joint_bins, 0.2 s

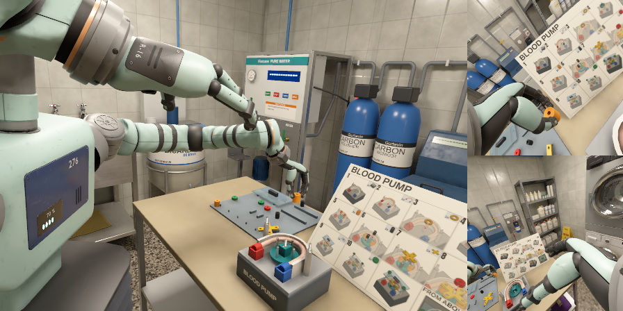R joints 74 91 -12 133 -108 83 -91, 374 -155 476, 22 80 -56, 96 -29 -4, 81, tips 13 -10 103, 18 89 104, 3 90 105. L joints 67 60 -45 97 81 -103 107, 598 262 195, 8 -13 -99, -89 -45 -1, 14, tips 13 -25 104, 21 -52 105, 5 -52 105. Torso joints 266. Base. Camera 402 -474 516, 1 96 -28, 100 0 5

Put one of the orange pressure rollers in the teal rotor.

128 128 128 128 128 128 128 255 128 128 128 128 128 128 128 128 128 147 109 110 135 140 88 189 0 128 128 128 128 128 128 128 128 128 128 128 128 128
